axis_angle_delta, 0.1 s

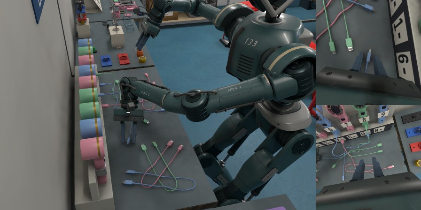R 435 -349 221, 52 0 -86, 0 -100 0, 23. L 550 38 15, 14 50 -86, 96 -28 0, 30. Base. Camera 627 926 791, -17 -80 -57, -98 22 -1

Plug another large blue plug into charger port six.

right position: 0.0 0.0 0.0
left position: 0.0 -0.1 -0.2; gripper: 0.0
base: 0.0 0.0 0.0
